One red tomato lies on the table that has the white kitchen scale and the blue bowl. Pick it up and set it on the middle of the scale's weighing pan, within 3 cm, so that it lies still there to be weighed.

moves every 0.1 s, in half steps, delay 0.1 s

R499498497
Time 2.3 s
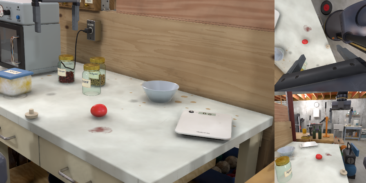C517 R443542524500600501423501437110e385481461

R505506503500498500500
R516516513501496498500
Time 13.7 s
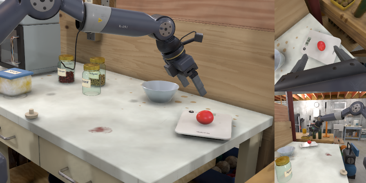C517 R549583523553582522539500408092e442517478

hold
hold
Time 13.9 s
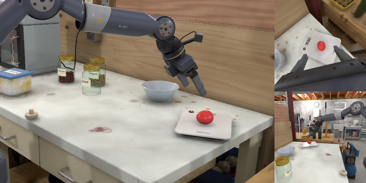C517 R549583523553582522539500408092e442517478

hold
hold
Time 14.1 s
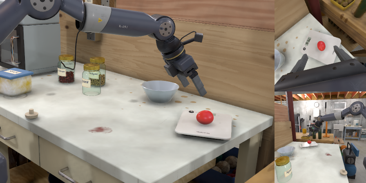C517 R549583523553582522539500408092e442517478

done
